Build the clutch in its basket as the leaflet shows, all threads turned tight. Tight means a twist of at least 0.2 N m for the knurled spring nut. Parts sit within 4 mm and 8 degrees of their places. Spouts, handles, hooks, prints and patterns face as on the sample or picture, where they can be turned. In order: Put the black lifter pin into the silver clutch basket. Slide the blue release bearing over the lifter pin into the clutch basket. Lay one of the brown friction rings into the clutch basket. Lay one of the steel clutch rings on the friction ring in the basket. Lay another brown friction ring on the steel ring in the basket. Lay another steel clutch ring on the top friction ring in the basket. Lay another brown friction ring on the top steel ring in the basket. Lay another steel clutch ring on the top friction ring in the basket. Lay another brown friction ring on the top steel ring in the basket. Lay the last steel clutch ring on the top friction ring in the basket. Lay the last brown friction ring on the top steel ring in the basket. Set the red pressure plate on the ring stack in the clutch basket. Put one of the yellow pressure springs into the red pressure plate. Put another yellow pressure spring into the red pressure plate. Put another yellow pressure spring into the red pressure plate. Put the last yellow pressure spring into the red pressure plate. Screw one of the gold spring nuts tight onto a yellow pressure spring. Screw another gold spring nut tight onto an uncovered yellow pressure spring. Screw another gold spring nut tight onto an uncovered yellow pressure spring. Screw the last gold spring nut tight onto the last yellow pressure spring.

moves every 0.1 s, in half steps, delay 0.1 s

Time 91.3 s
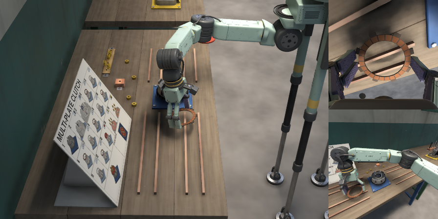C537 R512751573518598499540494591102e533706657

R484416593501500510500
R481442607501498510500
R476464620503498512500
R478484623503498512500
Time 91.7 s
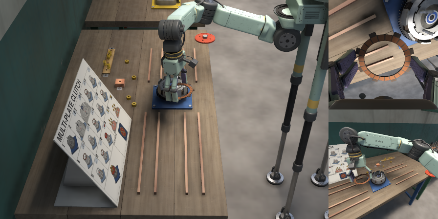C537 R508734591511599499540497591102e535693673

R480502613501500512500
R482516593501500510500
R489522561
R493520536502500504500
